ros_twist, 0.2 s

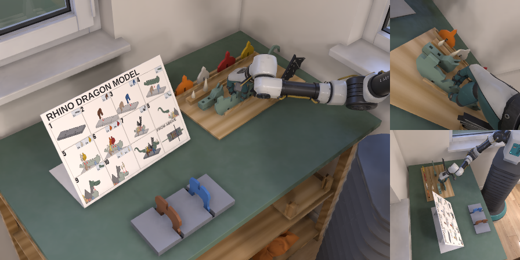R 426 -533 52, -13 -13 -98, 69 -72 0, 18, tips 15 30 125, 24 63 125, 7 63 125, -9 40 66, -21 39 59. Base. Camera 600 784 1152, -1 -72 -70, -100 -1 3

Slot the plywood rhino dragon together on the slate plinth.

twist: {linear: {x: -0.002, y: -0.001, z: -0.005}, angular: {x: 0.00, y: 0.00, z: 0.00}}
gripper: {position: 0.018}
thumb: {thumb_x: 0.000, thumb_y: 0.000, thumb_z: 0.000}
index: {index_x: 0.000, index_y: 0.000, index_z: 0.000}
middle: {middle_x: 0.000, middle_y: 0.000, middle_z: 0.000}
ring: {ring_x: 0.000, ring_y: 0.000, ring_z: 0.000}
little: {little_x: 0.000, little_y: 0.000, little_z: 0.000}
cmd_vel: {linear: {x: 0.000, y: 0.000}, angular: {z: 0.00}}
